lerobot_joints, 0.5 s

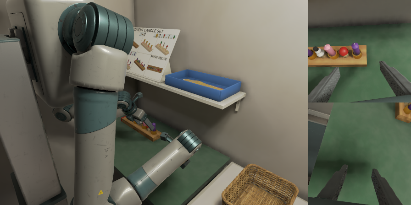R joints -20 8 11 124 40 -96 -92, 336 -213 97, 18 47 -87, 98 1 21, 59. L joints 3 17 -49 122 -17 -92 57, 457 98 133, 58 8 -81, 13 -99 0, 97. Torso joints 915. Base. Camera -149 -649 705, 61 68 -41, 74 -67 0
{"right_j1.pos": -19.7, "right_j2.pos": 7.6, "right_j3.pos": 10.5, "right_j4.pos": 124.4, "right_j5.pos": 39.9, "right_j6.pos": -95.7, "right_j7.pos": -92.2, "right_grip.pos": 46, "left_j1.pos": 3.2, "left_j2.pos": 17.3, "left_j3.pos": -49.4, "left_j4.pos": 122.4, "left_j5.pos": -16.9, "left_j6.pos": -92.0, "left_j7.pos": 56.7, "left_grip.pos": 76, "t1.pos": 914.6, "forward.pos": 0.0, "left.pos": 0.0, "turn_left.pos": 0.0}

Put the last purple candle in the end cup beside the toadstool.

{"right_j1.pos": -19.6, "right_j2.pos": 7.6, "right_j3.pos": 10.5, "right_j4.pos": 124.4, "right_j5.pos": 39.9, "right_j6.pos": -95.7, "right_j7.pos": -92.2, "right_grip.pos": 46, "left_j1.pos": -1.8, "left_j2.pos": 13.5, "left_j3.pos": -52.7, "left_j4.pos": 128.1, "left_j5.pos": -23.1, "left_j6.pos": -101.6, "left_j7.pos": 59.0, "left_grip.pos": 78, "t1.pos": 914.6, "forward.pos": -0.1, "left.pos": 0.0, "turn_left.pos": 0.0}
